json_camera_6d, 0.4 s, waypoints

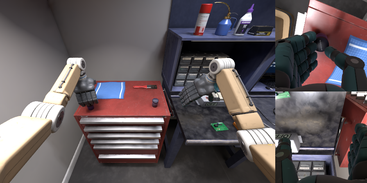R 389 47 714, 1 62 79, -100 0 0, 156, tips 0 -96 181, 43 93 184, 14 93 184, -14 93 184, -43 93 184. L -337 61 766, 1 80 60, -34 -56 75, 19, tips 0 23 180, 43 -22 184, 14 -22 184, -14 -22 184, -43 -22 184. Camera 593, 0 -79 -61
{"right": {"position": [0.389, 0.047, 0.714], "rotation": [0.000, 0.786, -0.618, -1.000, 0.004, 0.005], "gripper": 0.156, "thumb": [0.000, -0.096, 0.181], "index": [0.043, 0.093, 0.184], "middle": [0.014, 0.093, 0.184], "ring": [-0.014, 0.093, 0.184], "little": [-0.043, 0.093, 0.184]}, "left": {"position": [-0.337, 0.061, 0.766], "rotation": [-0.939, 0.212, -0.271, -0.344, -0.564, 0.751], "gripper": 0.019, "thumb": [0.000, 0.023, 0.180], "index": [0.043, -0.022, 0.184], "middle": [0.014, -0.022, 0.184], "ring": [-0.014, -0.022, 0.184], "little": [-0.043, -0.022, 0.184]}}

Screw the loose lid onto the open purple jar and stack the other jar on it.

{"right": {"position": [0.389, 0.048, 0.714], "rotation": [-0.003, 0.777, -0.629, -1.000, -0.004, 0.001], "gripper": 0.156, "thumb": [0.000, -0.096, 0.181], "index": [0.043, 0.093, 0.184], "middle": [0.014, 0.093, 0.184], "ring": [-0.014, 0.093, 0.184], "little": [-0.043, 0.093, 0.184]}, "left": {"position": [-0.339, 0.059, 0.762], "rotation": [-0.581, 0.491, -0.649, -0.814, -0.353, 0.461], "gripper": 0.039, "thumb": [0.000, 0.034, 0.180], "index": [0.043, -0.031, 0.183], "middle": [0.014, -0.032, 0.184], "ring": [-0.014, -0.031, 0.183], "little": [-0.043, -0.031, 0.183]}}
